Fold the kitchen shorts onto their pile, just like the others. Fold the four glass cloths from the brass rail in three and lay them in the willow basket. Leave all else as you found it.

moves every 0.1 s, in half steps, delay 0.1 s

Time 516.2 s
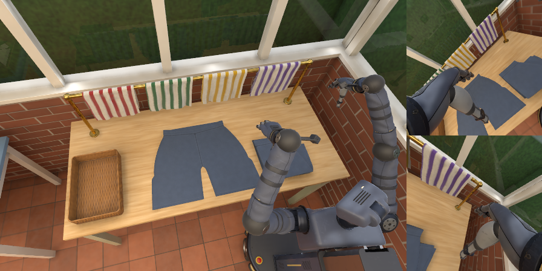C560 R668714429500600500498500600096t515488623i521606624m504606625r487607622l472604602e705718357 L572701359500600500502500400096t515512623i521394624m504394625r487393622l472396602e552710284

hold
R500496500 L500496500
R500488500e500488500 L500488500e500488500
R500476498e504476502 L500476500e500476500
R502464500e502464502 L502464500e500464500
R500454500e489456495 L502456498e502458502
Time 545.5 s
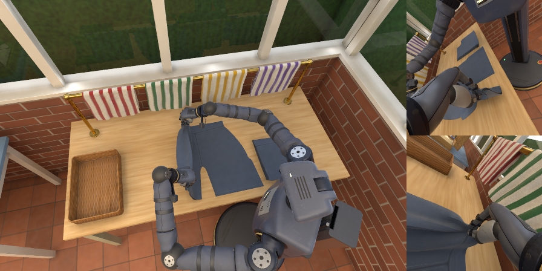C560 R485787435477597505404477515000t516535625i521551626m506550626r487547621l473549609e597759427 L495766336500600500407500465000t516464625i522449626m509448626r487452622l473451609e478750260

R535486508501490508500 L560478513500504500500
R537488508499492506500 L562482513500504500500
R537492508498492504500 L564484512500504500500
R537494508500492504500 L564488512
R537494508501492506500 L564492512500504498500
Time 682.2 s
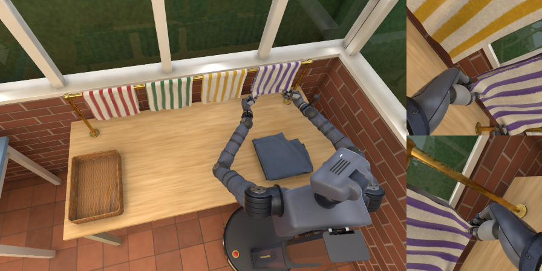C560 R640774486411500545543526586000t515541625i523550626m504548626r488547622l473549610e711769374 L591775475575500566564474428000t514460625i522450626m505451626r487453621l472451610e532786358

R512448432503484490500 L508446435499494510500e468496484
R509442439505484487500 L509440439499494512500
R507438445505484487500 L507434445499496512500
R504434453503488488500 L502430451499500512500
R503428459502494486500e539430491 L499426458497502512500e470462518
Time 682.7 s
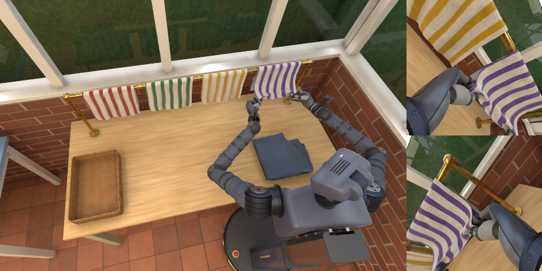C560 R642757469406510533535519592000t515541625i523550626m504548626r488547622l473549610e728754369 L592757458572510569569481430000t514460625i522450626m505451626r487453621l472451610e525783357

R497422462502496486500e532430494 L496420464496504515500e469450526
R496416466502496486500e526430495 L496416468496504515500e475448529
R494414468502496486500e518430498 L494414468496504515500e481446528
R494412470502496486500 L494412470498504514500e484442530
R492410469502496486500 L492410471497504512500e485438530
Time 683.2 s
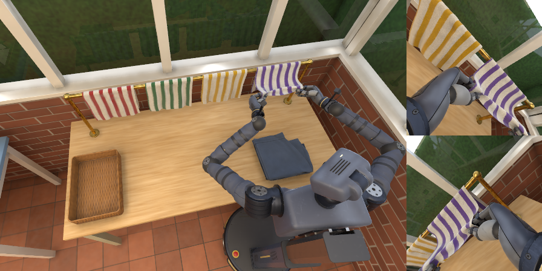C560 R641737461407520531534513593000t515541625i523551626m504548626r488547622l473549610e734736367 L591737450572521566569487429000t514460625i522450626m505451626r487453621l472451610e518769364

R492410469502496486500 L492412471495504513500e489438529
R490412469502496486500 L492412469496504515500e493434529
R490416469502496486500 L494414468496504515500e497432529
R492414467500494486500 L494414468493504513500e499430526
R492414465498494484500 L494416466493504513500
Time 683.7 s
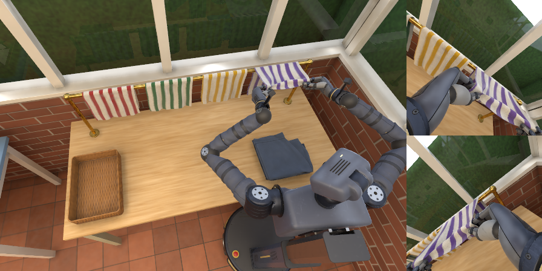C560 R639715453410532528532507594000t515541625i523551626m504548626r488547622l473549610e734721367 L589715442571532563568492427000t514460625i522450626m505451626r487453621l472451610e517751371

R492416465500494484500 L492416465494506515500
R492418467500494484500 L492416465492506515500
R492416467500494484500 L492416467492506513500
R490416465498494484500 L492416467493506513500
R490416465498496484500e486470504 L492418467494506515500e509418507
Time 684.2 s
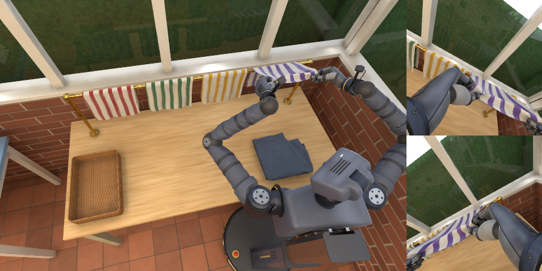C560 R637691442415547523527503596000t515541625i523551626m504548626r488547622l473549610e731708367 L587691432569547556565497424000t514460625i522449626m505451626r487453621l472451610e519732376

R487416463500496484500e474442499 L492418465492504515500e500406496
R487418463500494484500e471434495 L492418465492506515500e487394479
R489418463500494484500e469440496 L489418463493506513500e480390464
R490426467498496486500 L490424465495504511500e486406463
R491436473499496488500 L491436473495504511500e496422468
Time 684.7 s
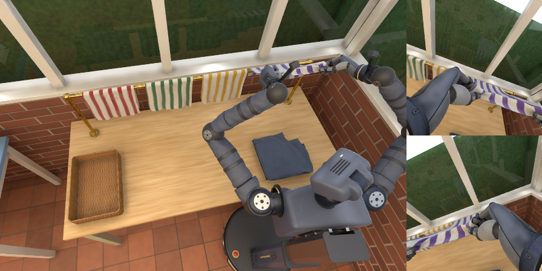C560 R634670432421558519523501597000t515541625i523551626m504548626r488547622l473549610e723694367 L584670422564558550561499421000t514459625i522449626m505451626r487453621l472451610e517705371

R492452481501496490500 L494452481495504509500e497442472
R494468487501498494500 L497466488497502506500e500462482
R499482492 L497482494
hold
L500500500
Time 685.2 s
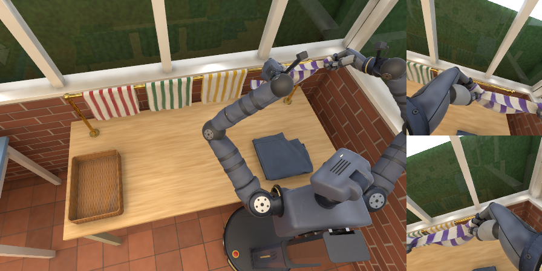C560 R633664430423561518522499598000t515541625i523551626m504548626r488547622l473549610e719688367 L583664420563562548560500420000t514459625i522449626m505451626r487453621l472451610e517696367

R500500502
hold
hold
hold
hold
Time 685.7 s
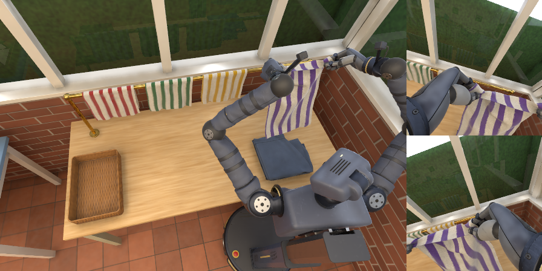C560 R633664430423561518522499598000t515541625i523551626m504548626r488547622l473549610e719688367 L583664420563562548560500420000t514459625i522449626m505451626r487453621l472451610e517696367

hold
hold
hold
hold
hold
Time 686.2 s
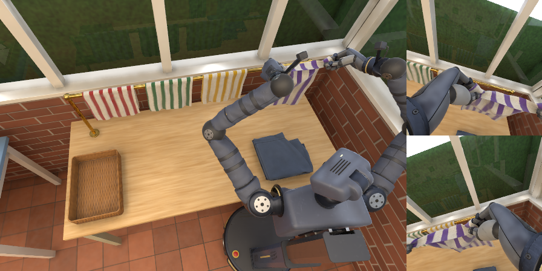C560 R633664430423561518522499598000t515541625i523551626m504548626r488547622l473549610e719688367 L583664420563562548560500420000t514459625i522449626m505451626r487453621l472451610e517696367

hold
hold
hold
hold
hold
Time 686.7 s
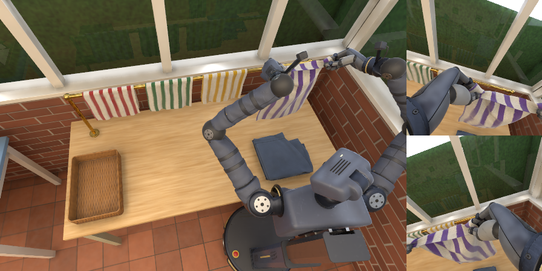C560 R633664430423561518522499598000t515541625i523551626m504548626r488547622l473549610e719688367 L583664420563562548560500420000t514459625i522449626m505451626r487453621l472451610e517696367

hold
hold
hold
hold
hold
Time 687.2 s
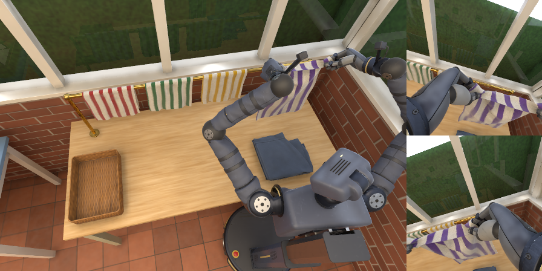C560 R633664430423561518522499598000t515541625i523551626m504548626r488547622l473549610e719688367 L583664420563562548560500420000t514459625i522449626m505451626r487453621l472451610e517696367

hold
hold
hold
hold
hold
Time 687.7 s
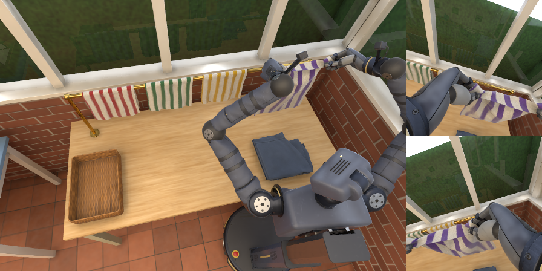C560 R633664430423561518522499598000t515541625i523551626m504548626r488547622l473549610e719688367 L583664420563562548560500420000t514459625i522449626m505451626r487453621l472451610e517696367

hold
hold
hold
hold
hold
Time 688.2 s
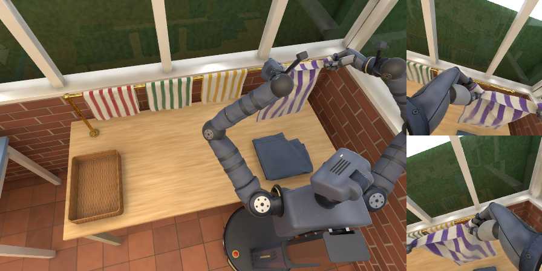C560 R633664430423561518522499598000t515541625i523551626m504548626r488547622l473549610e719688367 L583664420563562548560500420000t514459625i522449626m505451626r487453621l472451610e517696367

hold
hold
hold
hold
hold
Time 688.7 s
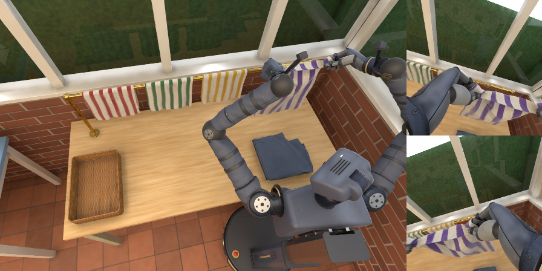C560 R633664430423561518522499598000t515541625i523551626m504548626r488547622l473549610e719688367 L583664420563562548560500420000t514459625i522449626m505451626r487453621l472451610e517696367

hold
hold
hold
hold
hold
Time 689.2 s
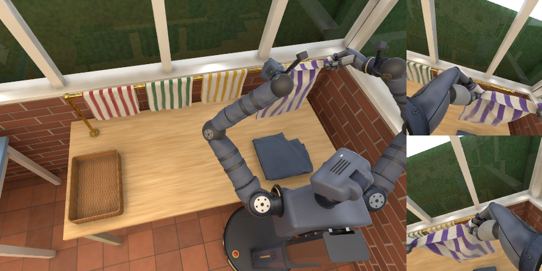C560 R633664430423561518522499598000t515541625i523551626m504548626r488547622l473549610e719688367 L583664420563562548560500420000t514459625i522449626m505451626r487453621l472451610e517696367

hold
hold
hold
hold
hold
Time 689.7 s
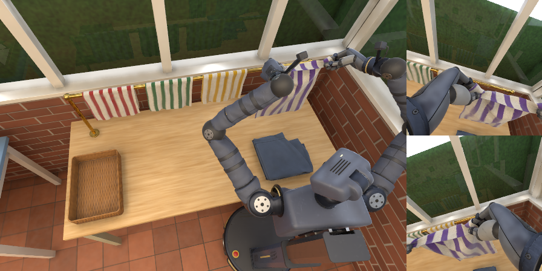C560 R633664430423561518522499598000t515541625i523551626m504548626r488547622l473549610e719688367 L583664420563562548560500420000t514459625i522449626m505451626r487453621l472451610e517696367

hold
hold
hold
hold
hold
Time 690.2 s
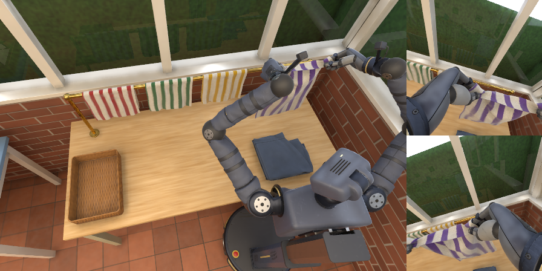C560 R633664430423561518522499598000t515541625i523551626m504548626r488547622l473549610e719688367 L583664420563562548560500420000t514459625i522449626m505451626r487453621l472451610e517696367

hold
hold
hold
hold
hold
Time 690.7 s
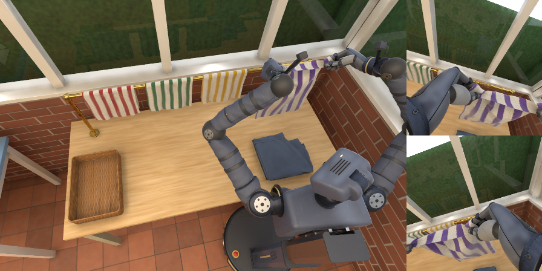C560 R633664430423561518522499598000t515541625i523551626m504548626r488547622l473549610e719688367 L583664420563562548560500420000t514459625i522449626m505451626r487453621l472451610e517696367

hold
hold
hold
B500500505
B500500517
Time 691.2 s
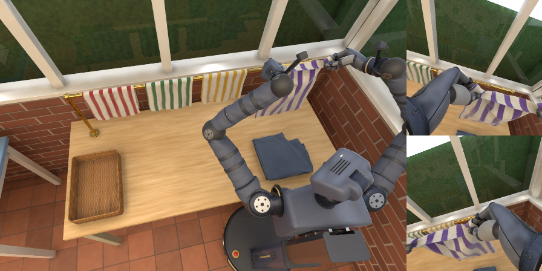C560 R632664430423561517521499598000t515541625i523551626m504548626r488547622l473549610e719688367 L583664419562562548561500421000t514459625i522449626m505451626r487453621l472451610e517696366

R500500500500500498500 B500500533
R494500499 L494500499 B500500547
L492500497 B500500559
R492500499 B500500567
B500500571
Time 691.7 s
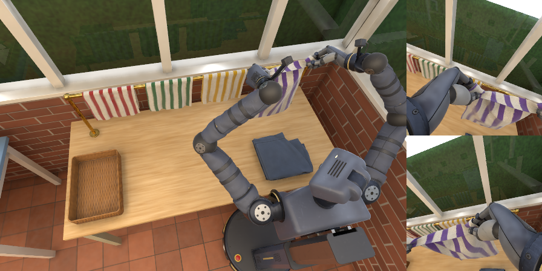C560 R607665430421562503504499600000t515542625i523551626m504548626r488547622l473549610e703688384 L560664411553562558574500433000t514459625i522449626m505451626r487453621l472451610e505696347

L500500498 B500500572
B500500569
B500500562
B501500552
R504498500 B501500539
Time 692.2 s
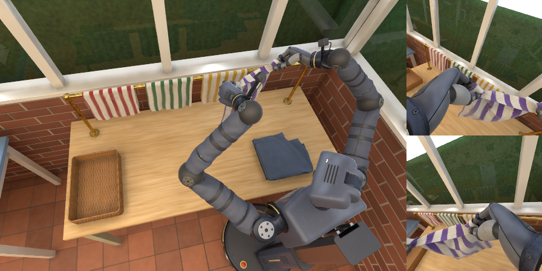C560 R573665423423562485480499598000t515542625i523551626m504548626r488547622l473549610e678688401 L533664393537562569588500452000t514459625i522449626m505451626r487453621l472451610e494696318

L504498502 B500500525
R506500503 L504498503
R508498501 L506498503
hold
R502500502
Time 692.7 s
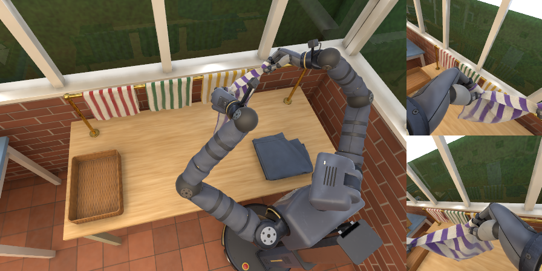C560 R569664422424562481476499597000t515542625i523551626m504548626r488547622l473549610e673688404 L529664390534562571590500456000t514459625i522449626m505451626r487453621l472451610e493696313

L498500498
hold
hold
hold
hold
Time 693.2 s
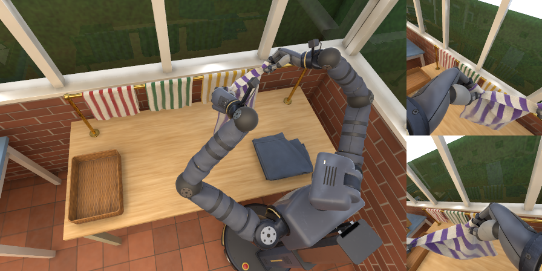C560 R569664422424562481476499597000t515542625i523551626m504548626r488547622l473549610e673688404 L529664390534562571590500456000t514459625i522449626m505451626r487453621l472451610e493696313

hold
hold
hold
hold
hold
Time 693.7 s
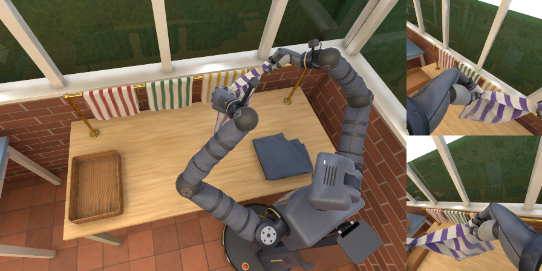C560 R569664422424562481476499597000t515542625i523551626m504548626r488547622l473549610e673688404 L529664390534562571590500456000t514459625i522449626m505451626r487453621l472451610e493696313

hold
hold
hold
hold
R500508496500502500500 L498508500500502500500
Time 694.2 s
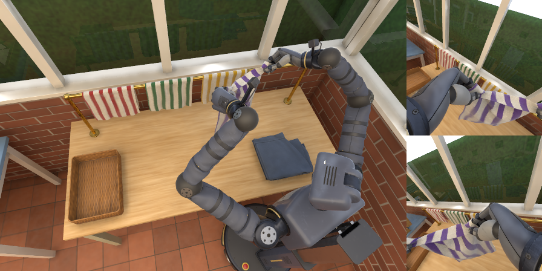C560 R569664422424562481476499597000t515542625i523551626m504548626r488547622l473549610e673688404 L529664390534562571590500456000t514459625i522449626m505451626r487453621l472451610e493696313

R497518492500504500500 L494516499500504500500
R494530487500508498500 L488528499498508500500
R494540481500510498500 L484538500498512500500
R491548477500512498500 L480546498498514502500
R491554475500514498500 L478550499498514502500
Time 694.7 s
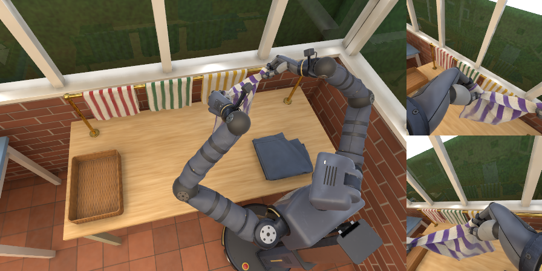C560 R567673418423562487483500599000t515542625i523551626m504548626r488547622l473549610e675690404 L526673390539563567586500449000t514459625i522449626m505451626r487453621l472451610e489704310

R491556475500514496500 L478554501498516500500
R491558475500514496500e502498498 L480554500498516500500
R491558475500514498500 L478554501498516502500
R491556473500514498500 L478554499498516502500
R491556473500514496500 L478554501498516500500
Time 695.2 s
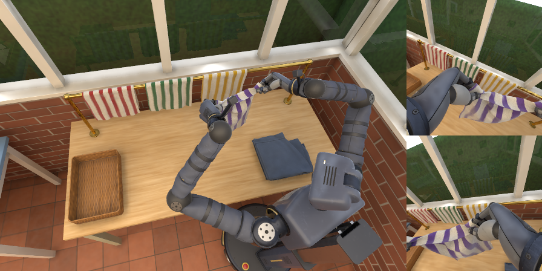C560 R564690411423564498498500600000t515542625i523551626m504548626r488547622l473549610e675690405 L520689390549565559577500436000t514459625i522449626m505451626r487453621l472451610e483718303

R491556473500514496500 L478554501498516500500e486538467
R491558475500514498500 L478554501498514502500
R491558475500514498500 L480554500498514502500
R491556475500514496500e470490500 L480552500498516500500
R491556475500514496500e466488498 L480552500498516500500
